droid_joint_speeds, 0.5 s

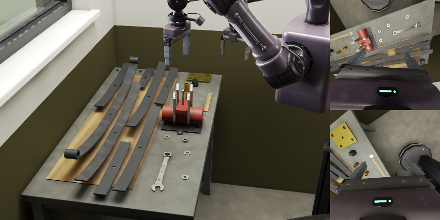R joints 126 56 -134 92 -76 18 30, 499 -381 204, 0 0 -100, -100 0 0, 110. L joints 147 24 -131 96 -75 49 149, 485 161 381, 0 0 -100, 0 100 0, 110. Torso joints 731. Base. Camera -302 1462 988, 48 -74 -48, -84 -54 -1

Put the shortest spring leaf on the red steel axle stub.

[-0.02, -0.03, 0.00, -0.03, 0.00, 0.02, -0.01, 0.00, -0.02, -0.02, -0.01, -0.03, 0.00, 0.01, -0.01, 0.00, 0.000, 0.035, -0.018, 0.051]
